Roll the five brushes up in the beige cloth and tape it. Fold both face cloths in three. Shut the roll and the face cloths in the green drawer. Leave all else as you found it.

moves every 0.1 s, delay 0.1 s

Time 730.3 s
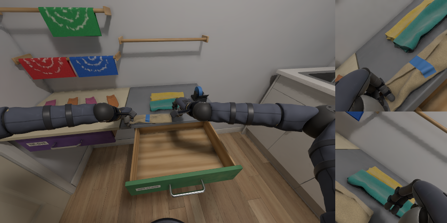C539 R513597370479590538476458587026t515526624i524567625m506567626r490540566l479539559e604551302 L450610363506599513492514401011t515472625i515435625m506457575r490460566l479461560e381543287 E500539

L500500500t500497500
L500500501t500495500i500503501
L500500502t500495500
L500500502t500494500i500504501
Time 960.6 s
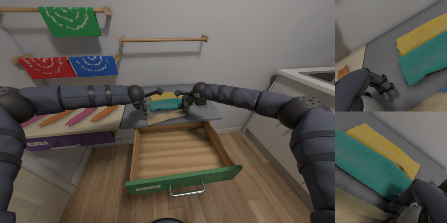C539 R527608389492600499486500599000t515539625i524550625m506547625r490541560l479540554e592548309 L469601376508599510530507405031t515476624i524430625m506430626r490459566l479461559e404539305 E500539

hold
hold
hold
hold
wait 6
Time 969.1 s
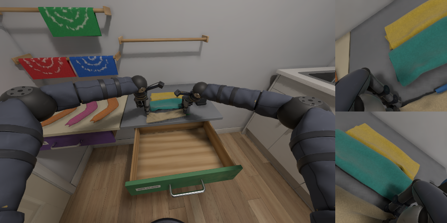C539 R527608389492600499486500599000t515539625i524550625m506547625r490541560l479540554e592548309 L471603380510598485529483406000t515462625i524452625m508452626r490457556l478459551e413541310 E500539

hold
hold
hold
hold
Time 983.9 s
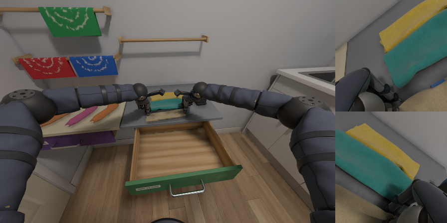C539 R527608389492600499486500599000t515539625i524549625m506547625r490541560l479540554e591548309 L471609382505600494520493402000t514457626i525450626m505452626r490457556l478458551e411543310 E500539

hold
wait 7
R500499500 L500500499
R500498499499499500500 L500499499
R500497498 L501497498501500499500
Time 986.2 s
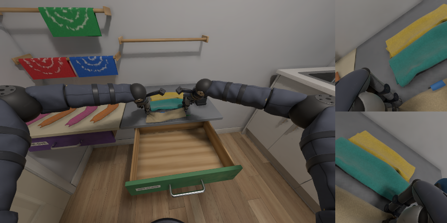C539 R527601384491600502485496599000t515539625i524549625m506547625r490541560l479540554e597545305 L472601376506600505520504402000t514457625i525450626m505452626r490457556l478458551e406539306 E500539

R500497498 L501497497501500500500
hold
hold
R500500499
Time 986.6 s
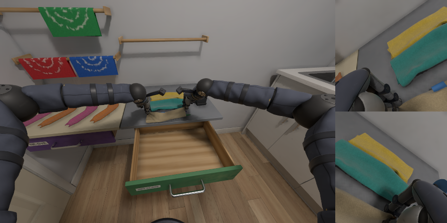C539 R527600383491600503485496599000t515539625i524549625m506547625r490541560l479540554e597545305 L472600375506600506520505402000t514457625i525450626m505452626r490457556l478458551e406538306 E500539

hold
hold
R501500500501500500500
hold
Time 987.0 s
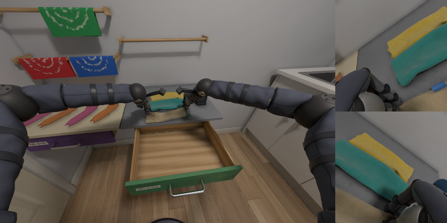C539 R527600383491600503485496599000t515539625i524549625m506547625r490541560l479540554e598545305 L472600375506600506520505402000t514457625i525450626m505452626r490457556l478458551e406538306 E500539

R500500500
L500499500
hold
hold
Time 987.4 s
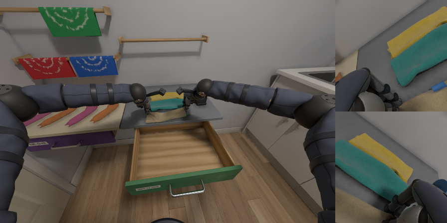C539 R527600383491599504485495599000t515539625i524549625m506547625r490541560l479540554e598545305 L472600375506600506520505402000t514457625i525450626m505452626r490457556l478458551e406538306 E500539

hold
hold
hold
hold
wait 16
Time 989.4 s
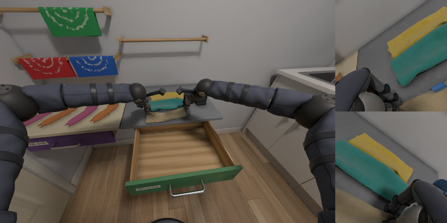C539 R527600383491599504485495599000t515539625i524549625m506547625r490541560l479540554e598545305 L472600376506600506520505402000t514457625i525450626m505452626r490457556l478458551e406538306 E500539

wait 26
L500499499501500500500
R500499498 L501498498
R500499497501500501500 L501496497501500500500
R501499497502500501500 L501493497502500500500
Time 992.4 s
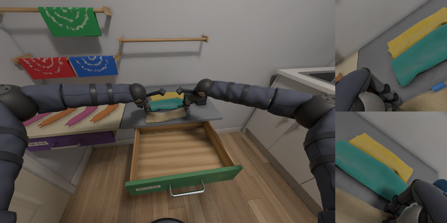C539 R527600382490599504485495599000t515539625i524549625m506547625r490541560l479540554e598545304 L473600375506600507520506402000t514457625i525450626m505452626r490457556l478458551e406538306 E500539

R501499496502500500500 L500492497502500501500
R500499495502500500500 L501493496502500501500
R500498496502500500500 L501493495502500500500
R501498496502500500500 L500492496502500500500
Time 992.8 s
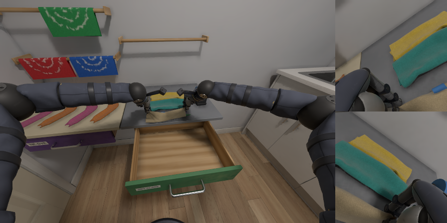C539 R528599381490599507485491599000t515539625i524549625m506547625r490541560l479540554e600545303 L473597374505599510520509402000t514457625i525450626m505452626r490457556l478458551e405537305 E500539

R501497496502500501500 L500491496502500501500
R501496496502500501500 L501491496502500501500
R500495497502500500500e503495497 L501492497502500500500
R500496497502500500500 L500494497502500500500
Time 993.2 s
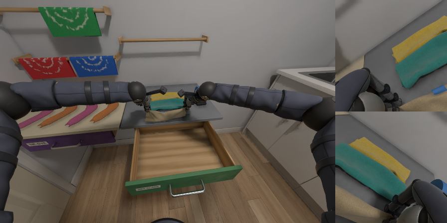C539 R528598379489599510485489598000t515539625i524549625m506547625r490541560l479540554e602545302 L473593372504599513520512403000t514457625i525450626m505452626r490457556l478458551e404535305 E500539

R500497498 L500495498
R501498499501500500500 L500496499
hold
hold
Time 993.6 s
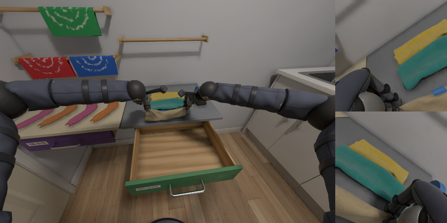C539 R528596379489599512485486598000t515539625i524549625m506547625r490541560l479540554e603543301 L473591372504599515520514403000t514457625i525450626m505452626r490457556l478458551e404534304 E500539

hold
hold
hold
hold
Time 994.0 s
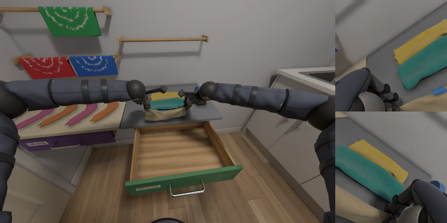C539 R528596379489599512485486598000t515539625i524549625m506547625r490541560l479540554e603543301 L473591371504599515520513403000t514457625i525450626m505452626r490457556l478458551e404534304 E500539

hold
hold
hold
hold
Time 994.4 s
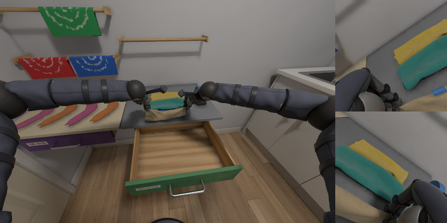C539 R528596379489599512485486598000t515539625i524549625m506547625r490541560l479540554e603543301 L473591371504599515520513403000t514457625i525450626m505452626r490457556l478458551e404534304 E500539

hold
hold
hold
hold
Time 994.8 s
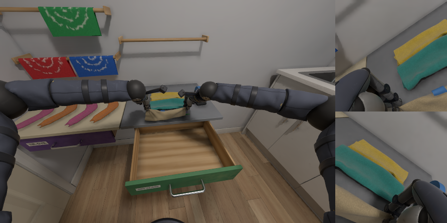C539 R528596379489599512485486598000t515539625i524549625m506547625r490541560l479540554e603543301 L473591371504599515520513403000t514457625i525450626m505452626r490457556l478458551e404534304 E500539

hold
hold
hold
hold
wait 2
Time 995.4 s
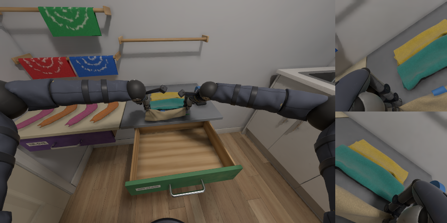C539 R528596379489599512485486598000t515539625i524549625m506547625r490541560l479540554e603543301 L473591371504599515520513403000t514457625i525450626m505452626r490457556l478458551e404534304 E500539

hold
hold
hold
hold
hold
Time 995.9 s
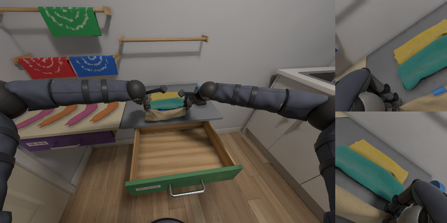C539 R528596379489599512485486598000t515539625i524549625m506547625r490541560l479540554e603543301 L473591371504599515520513403000t514457625i525450626m505452626r490457556l478458551e404534304 E500539

hold
hold
hold
hold
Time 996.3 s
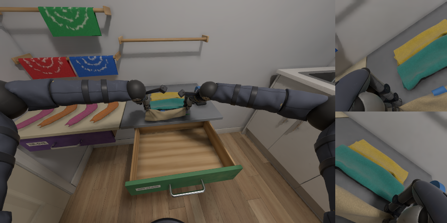C539 R528596379489599512485486598000t515539625i524549625m506547625r490541560l479540554e603543301 L473591371504599515520513403000t514457625i525450626m505452626r490457556l478458551e404534304 E500539

hold
hold
hold
hold
